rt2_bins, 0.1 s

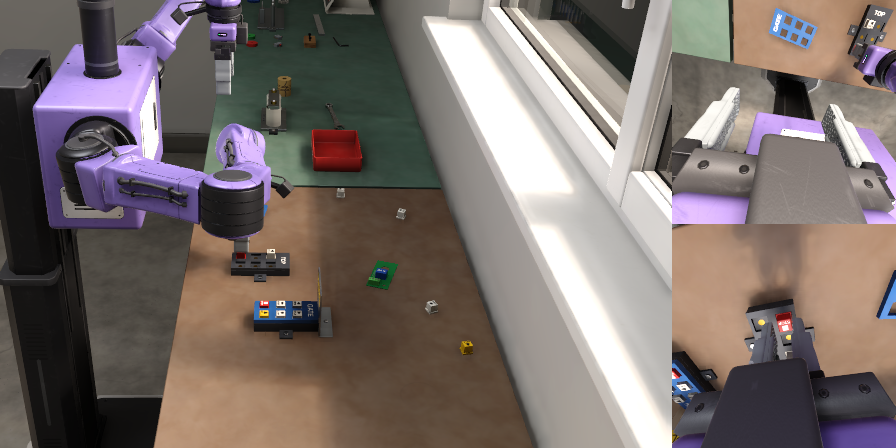R 308 -78 52, 0 0 -100, 1 100 0, 20. L 269 118 321, 0 0 -100, 0 -100 0, 94. Base. Camera 374 -1512 931, 7 86 -50, 100 -6 5

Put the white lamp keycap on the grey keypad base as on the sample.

0 146 121 134 128 126 116 201 128 128 128 128 128 128 0 128 128 128
